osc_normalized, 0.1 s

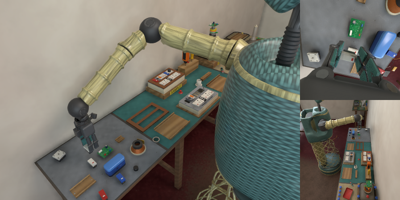R 751 147 124, 1 -1 -100, -96 29 -1, 45. Camera 124 647 933, 38 -70 -61, -89 -44 -6

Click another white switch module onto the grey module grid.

[-0.064, -0.141, 0.001, 0.000, 0.000, 0.000, 0.38]
